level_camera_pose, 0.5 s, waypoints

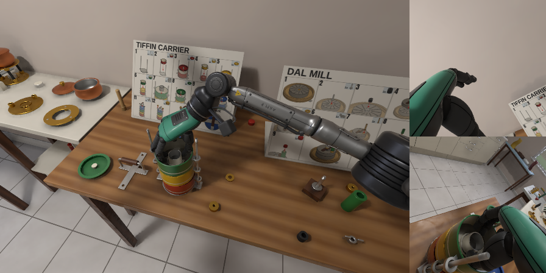R -78 407 328, -9 100 3, -96 -8 -28, 37, tips 15 23 124, 24 78 125, 6 72 124, -10 41 65, -21 39 59. L -296 14 464, 10 82 56, -15 57 -81, 96, tips 15 19 119, 21 -109 123, 4 -113 122, -12 -113 118, -28 -111 97. Base. Head 0 42. Camera 541, 0 72 70, 100 0 0
R480602332491600503404492472037t500500500i500500500m500500500r500500500l500500500 L426504366510582556485557419096t500500500i500500500m500500500r500500500l500500500 B500500500 E500500

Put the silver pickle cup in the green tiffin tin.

R480598332491600503404492472054t501488501i500501500m500508501r500499501 Li500496498
